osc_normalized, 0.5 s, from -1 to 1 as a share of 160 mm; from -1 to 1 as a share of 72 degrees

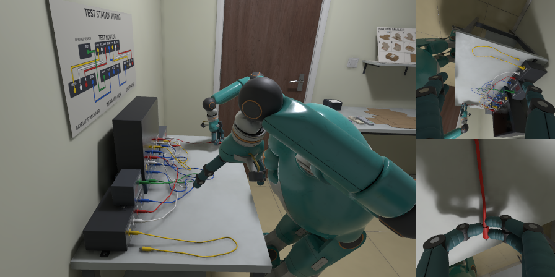R 336 -439 26, -27 -4 -96, -38 -92 14, 4, tips 0 -12 129, 12 7 130, -12 11 131. L 350 386 299, 12 -41 -90, 96 26 1, 126, tips 0 75 145, 12 -74 147, -12 -74 147. Base. Camera 407 902 613, -1 -92 -38, -100 -1 4

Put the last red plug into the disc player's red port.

[0.202, -0.067, 0.228, 0.001, -0.002, 0.402, 1.00, 0.000, 0.000, 0.000, 0.000, 0.000, 0.000, 0.000, 0.000, 0.000, 0.000, 0.000, 0.000, 0.000, 0.000, 0.000, -1.00, 0.000, 0.000, 0.000, 0.000, 0.000, 0.000, 0.000, 0.000, 0.000, 0.000, 0.000, 0.000]
